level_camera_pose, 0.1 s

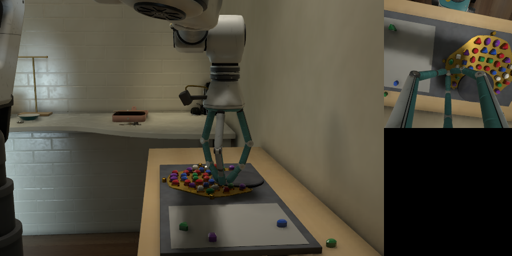R 66 250 811, 0 100 0, 28 0 96, 11, tips 0 -10 199, 11 6 199, -10 6 199. Base. Camera 301, 0 17 98, 100 0 0
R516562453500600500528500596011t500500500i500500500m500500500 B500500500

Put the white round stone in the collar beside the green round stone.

R516563462500600500509500600000t500503499i496498498m504497499
